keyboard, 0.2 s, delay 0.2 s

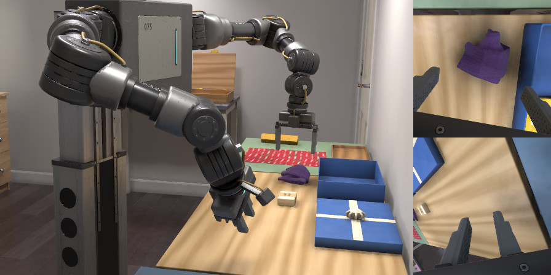R 86 403 1118, 30 77 57, -36 64 -68, 30. L 300 409 1833, 0 100 0, 90 0 -43, 109. Base. Camera 523, 0 20 98, 100 -1 0

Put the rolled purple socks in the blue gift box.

L> d1 f41 w1 q3 x10
